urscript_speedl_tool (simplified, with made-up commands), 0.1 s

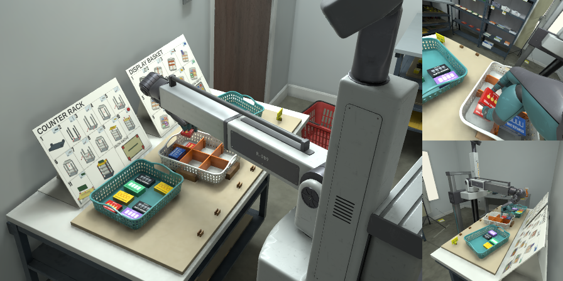R -68 1021 1588, 13 95 28, 88 2 -47, 16, tips 15 21 122, 15 71 123, 7 33 70, -8 29 64, -17 31 56. Base. Camera 1139, 1 56 83, 100 -1 0

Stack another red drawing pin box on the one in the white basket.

speedl(in_tool([-0.010, 0.002, 0.025, -0.04, 0.03, -0.01]), a=5)
rq_move(255)
set_thumb([0.000, 0.000, 0.000])
set_index([0.000, 0.000, 0.000])
set_middle([0.000, 0.000, 0.000])
set_ring([0.000, 0.000, 0.000])
set_little([0.000, 0.000, 0.000])
set_base([0.000, 0.000, 0.00])
